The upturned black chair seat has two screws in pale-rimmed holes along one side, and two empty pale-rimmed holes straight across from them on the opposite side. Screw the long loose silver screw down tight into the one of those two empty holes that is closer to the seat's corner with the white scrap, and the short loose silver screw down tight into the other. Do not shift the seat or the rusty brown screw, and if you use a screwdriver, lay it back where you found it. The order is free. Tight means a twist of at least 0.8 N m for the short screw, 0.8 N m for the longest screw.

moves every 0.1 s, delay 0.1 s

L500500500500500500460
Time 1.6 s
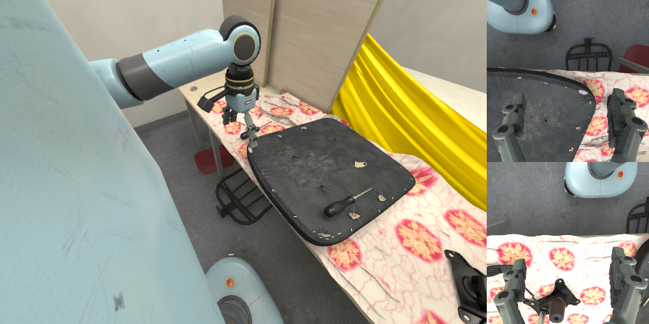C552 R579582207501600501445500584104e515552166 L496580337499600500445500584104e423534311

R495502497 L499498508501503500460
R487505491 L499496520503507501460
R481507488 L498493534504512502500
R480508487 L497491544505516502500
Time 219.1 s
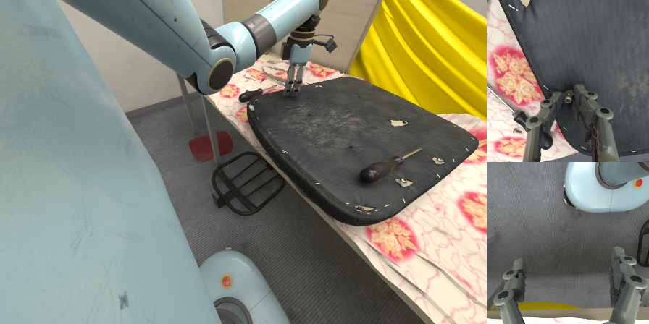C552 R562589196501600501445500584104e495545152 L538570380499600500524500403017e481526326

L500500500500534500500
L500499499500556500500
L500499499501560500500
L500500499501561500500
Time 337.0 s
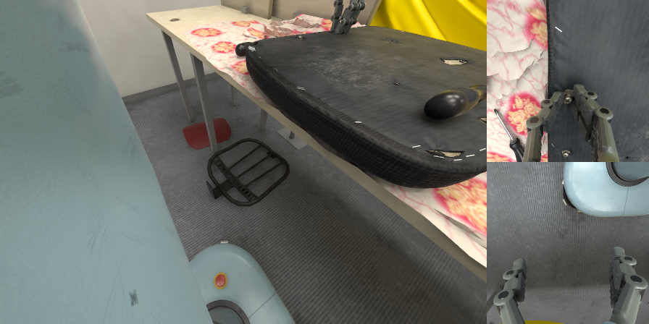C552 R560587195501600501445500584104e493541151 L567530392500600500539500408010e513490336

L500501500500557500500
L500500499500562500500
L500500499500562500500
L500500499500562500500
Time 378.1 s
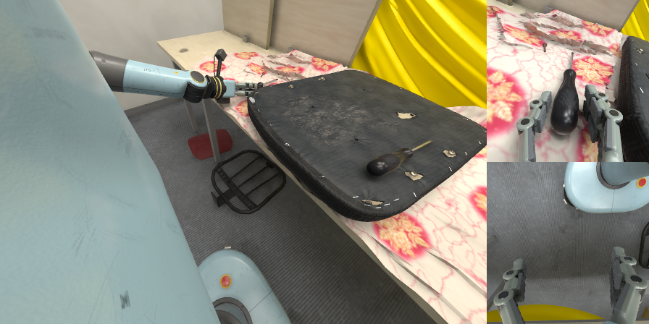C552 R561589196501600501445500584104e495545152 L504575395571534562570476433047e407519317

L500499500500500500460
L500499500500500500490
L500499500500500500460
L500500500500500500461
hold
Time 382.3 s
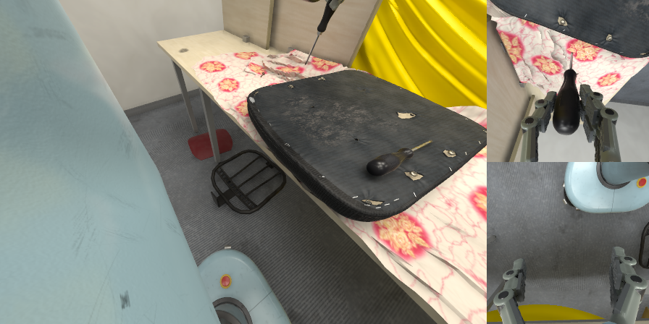C552 R561589196501600501445500584104e495545152 L560514393475590535426506433033e518492326

L518508497495486491500
L512512500
L506510501
hold
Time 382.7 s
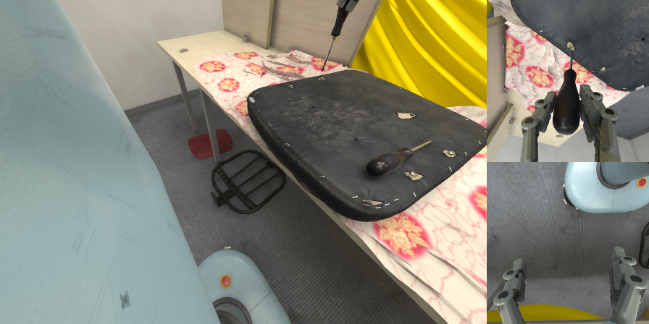C552 R561589196501600501445500584104e495545152 L568517392481596522444507417033e520478328

hold
hold
L500502500
L501505500
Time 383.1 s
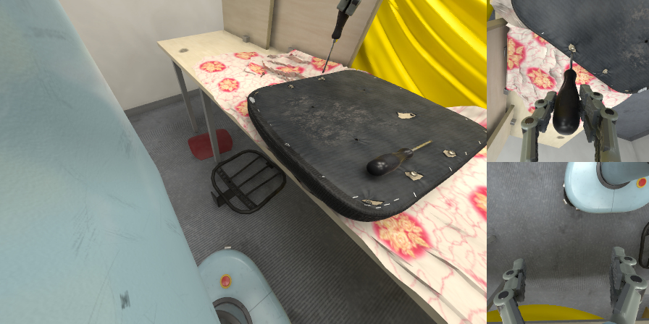C552 R561589196501600501445500584104e495545152 L568518392481596522444508418033e520479328

L501507499
L501506499
hold
hold
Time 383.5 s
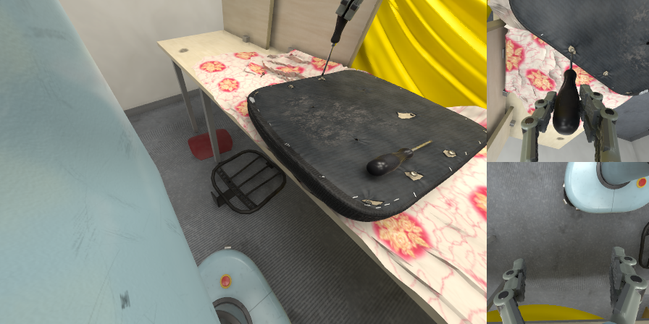C552 R561589196501600501445500584104e495545152 L568521392481596522444508418033e520479327

hold
hold
L500500500
L500501500
L500502500
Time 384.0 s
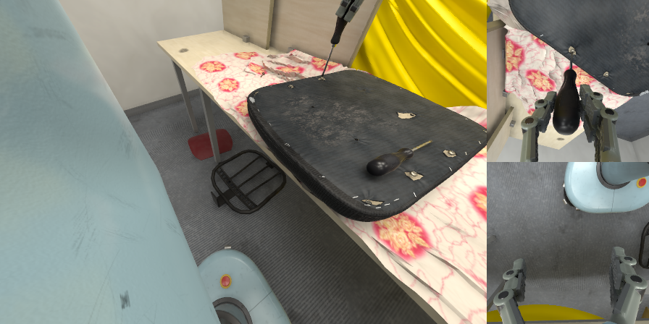C552 R561589196501600501445500584104e495545152 L569521392481596522444508418033e520479327

L500502500
L500499500
hold
hold
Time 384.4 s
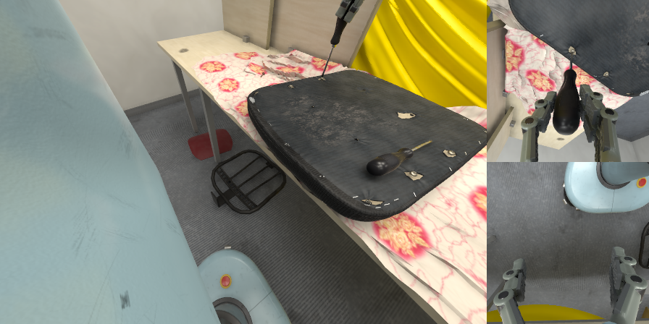C552 R561589196501600501445500584104e495545152 L569521392481596522444508418033e520479327

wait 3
L500500500500500500507
hold
L499501500
hold
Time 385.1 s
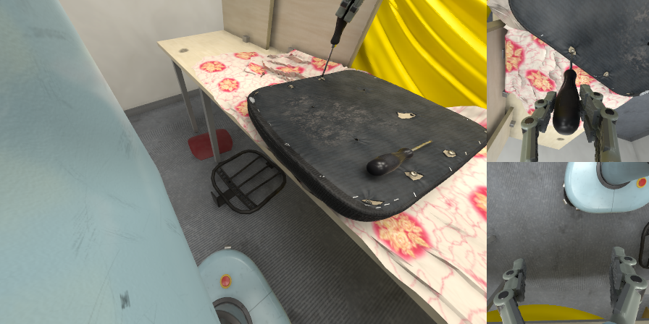C552 R561589196501600501445500584104e495545152 L569521392481596522444508418033e520478327

L500502500
hold
hold
hold
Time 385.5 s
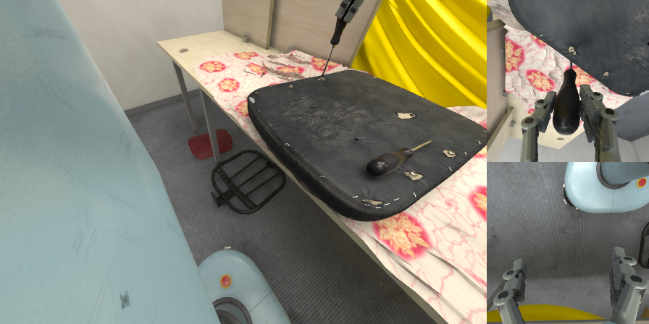C552 R561589196501600501445500584104e495545152 L569521392481596522444508418034e520479327

hold
L500503500498500498500
L500502499497500496500
L500502500496500495500
L500503500495500495500
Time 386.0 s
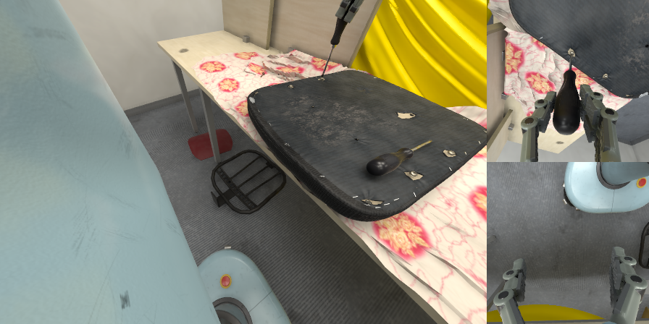C552 R561589196501600501445500584104e495545152 L569521392485597519444507417034e519480328

L501503500495500495500
L501503499495501495500
L500503500495501495500
L500503500495500495500
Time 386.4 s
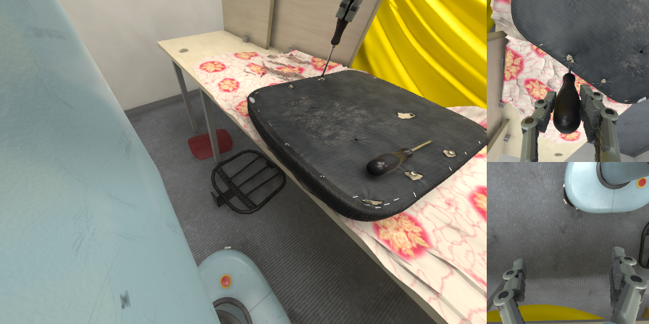C552 R561589196501600501445499584104e495545152 L569521392491599513444506417033e518479330

L500503500495500495500
L500502500495500495500
L500502500495500495500
L500502499495500496500
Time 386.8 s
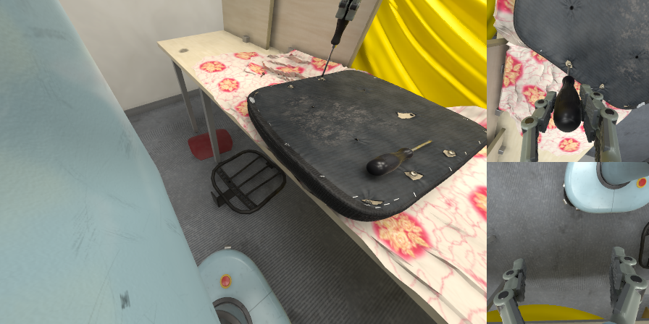C552 R561589196501600501445500584104e495545152 L569521392499600505444504417033e515479333

L500503499496500497500
hold
hold
L500502500500500500490
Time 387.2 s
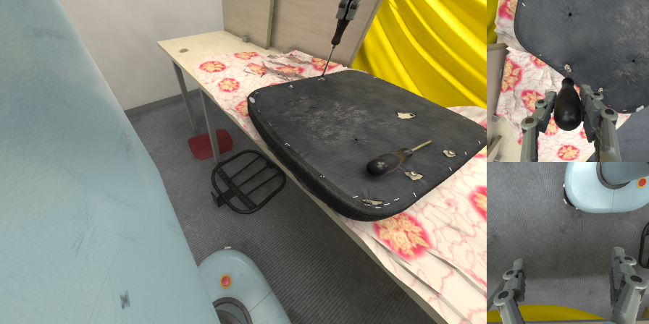C552 R561589196501600501445500584104e495545152 L569521391501600502444503417033e514479334

L500501500
hold
hold
hold
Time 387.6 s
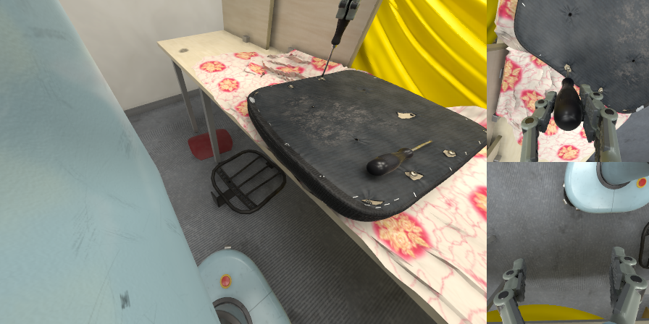C552 R561589196501600501445500584104e495545152 L569521391501600502444503417032e514479334

hold
L500499500
L500498500
L500498499
L500498498
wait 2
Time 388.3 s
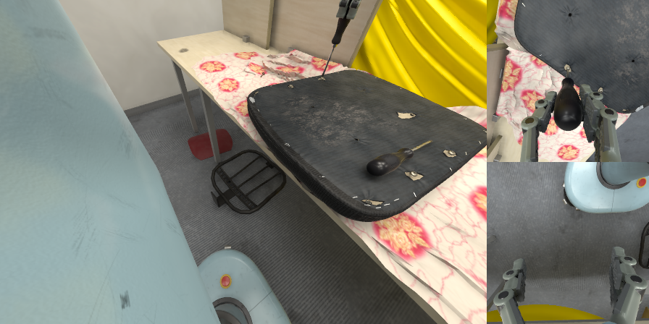C552 R561589196501600501445500584104e495545152 L569521391502600502444503417032e514480333

L500500499
hold
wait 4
L500500499
L500501499
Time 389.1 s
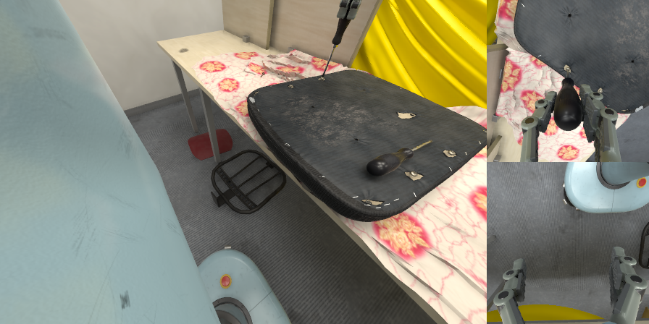C552 R561589196501600501445500584104e495545152 L569521391501600502444503417032e514480333

L500502500
hold
hold
hold
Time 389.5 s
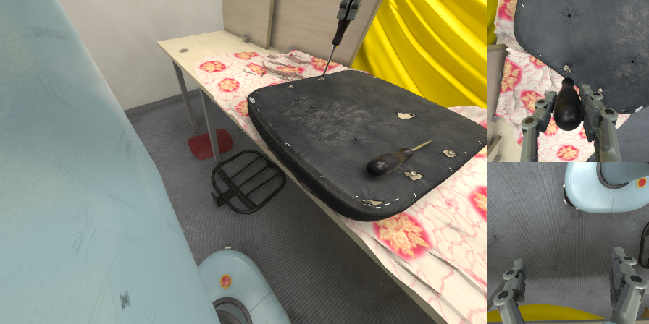C552 R561589196501600501445500584104e495545152 L569521391501600502444503417032e514480333

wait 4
L499502500500504500500
L499502500500510500500
L500502500500515501500
L500502500500516501500
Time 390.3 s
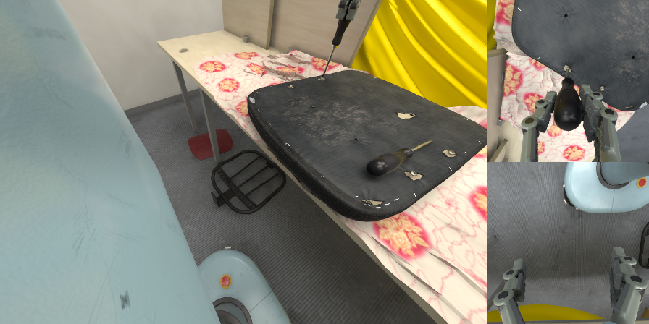C552 R561589196501600501445500584104e495545152 L569521391501600502434502425032e515479333

L498502498501517500500
L498503498501517500500
L499502500500517501500
L499502500500517501500
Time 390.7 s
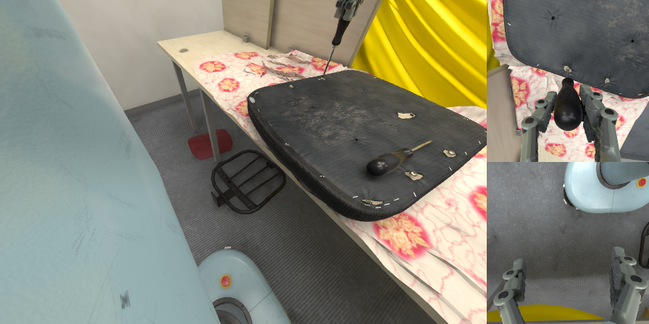C552 R561589196501600501445500584104e495545152 L569521390502600502418503443032e514481333

L500503500500517501500
L500503500500517501500
L498502501500517500500
L498503501500517500500
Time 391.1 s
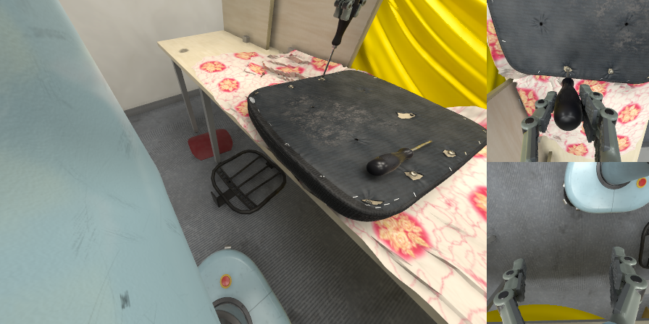C552 R561589196501600501445500584104e495545152 L569521390501600502408502461032e514481333

L498503501500517500500
L500502499501517501500
L500503499501516501500
L500502500500516501500
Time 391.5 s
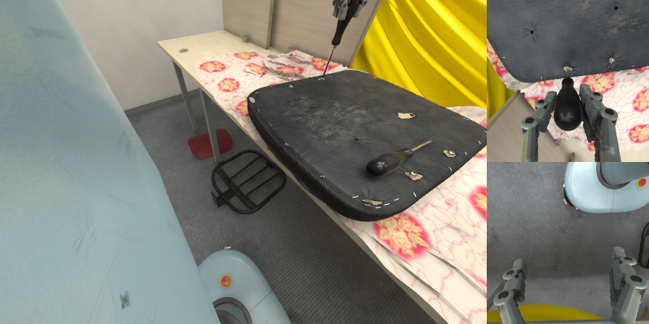C552 R561589196501600501445500584104e495545152 L568521390501600502401502485032e514482333

L498502500500517500500
L498503500500517500500
L500503500500517501500
L500503500500517501500
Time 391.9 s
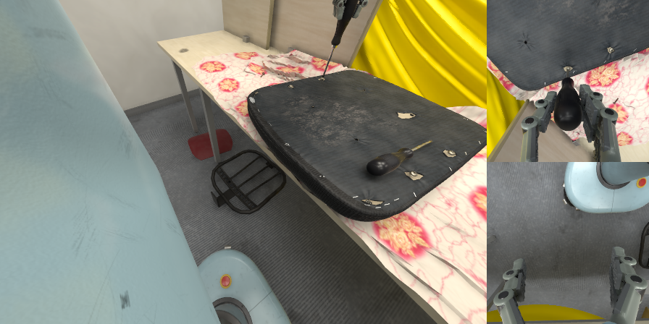C552 R561589196501600501445500584104e495545152 L568521390502600502401501512032e514483334

L500502500500517501500
L498502501500517500500
L498503501500517500500
L498503501500517500500
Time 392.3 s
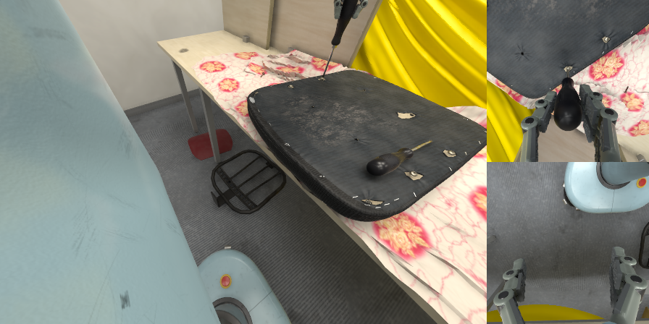C552 R561589196501600501445500584104e495545152 L567521391502600502406501535032e513483334

L500503499501517501500
L500502499501517501500
L500502501500517501500
L500502501500517501500
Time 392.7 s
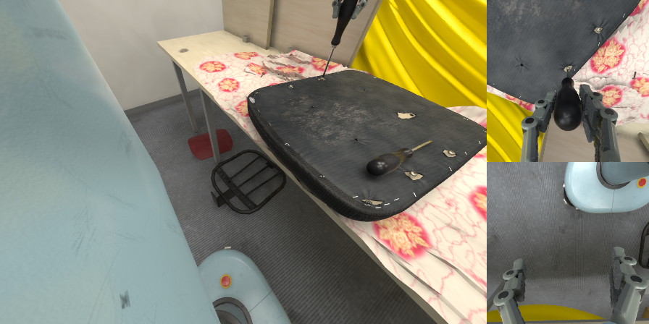C552 R561589196501600501445500584104e495545152 L567521391501600502418500557032e513483334

L499502501500517500500
L499503501500517500500
L499503501500517500500
L501502499501517501500
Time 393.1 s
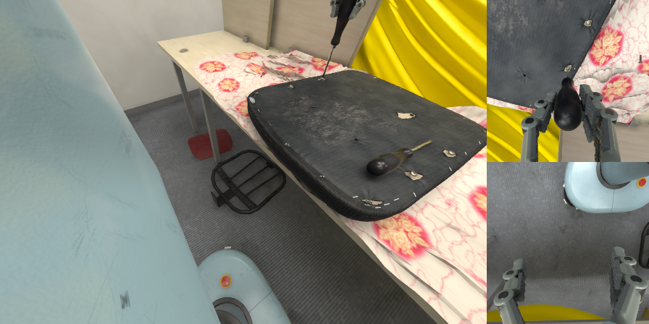C552 R561589196501600501445500584104e495545152 L567521391502600502434500575032e513483334

L501502499501517501500
L500503501500517500500
L500502501500517500500
L499502501500517500500
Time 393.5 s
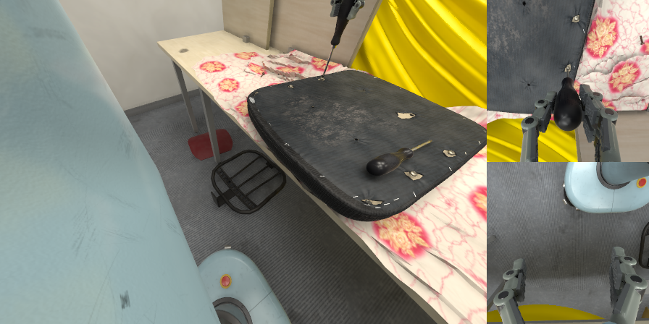C552 R561589196501600501445500584104e495545152 L567521391502600502454499589032e513483334

L501502501500517501500
L500502501500517500500
L500502501500517500500
L500502500500517500500
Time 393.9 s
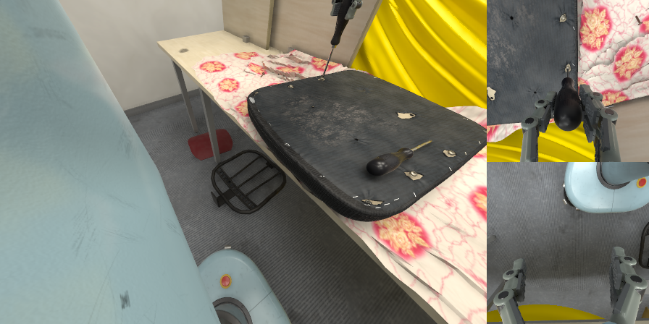C552 R561589196501600501445500584104e495545152 L567521392502600502477499597032e513482334

L501502500500517501500
L501503500500517501500
L500502500500517500500
L500502500500517500500
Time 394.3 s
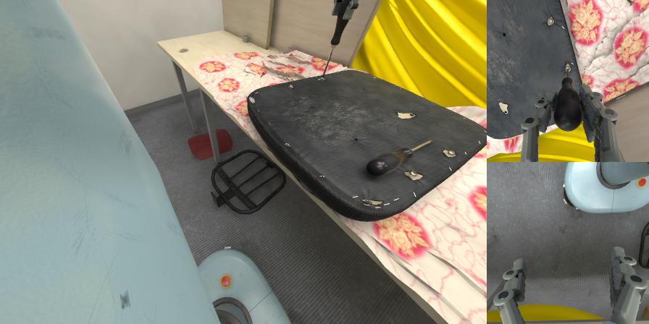C552 R561589196501600501445500584104e495545152 L567521392501600502502498600032e513481334

L500503500500517500500
L500502501500517500500
L501502500500516501500
L501502500500516501500
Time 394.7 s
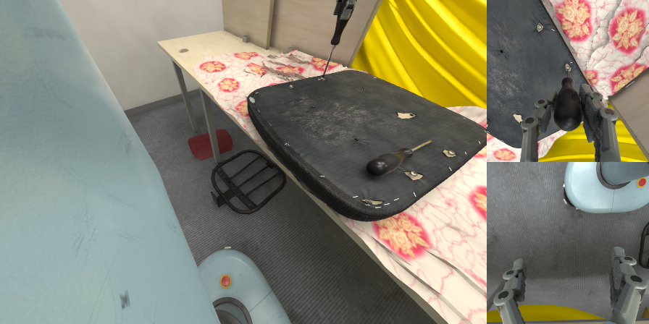C552 R561589196501600501445500584104e495545152 L567521392502600502523498597032e513481334

L500502500500517500500
L500502500500517500500
L500503500500517500500
L501502500500517501500
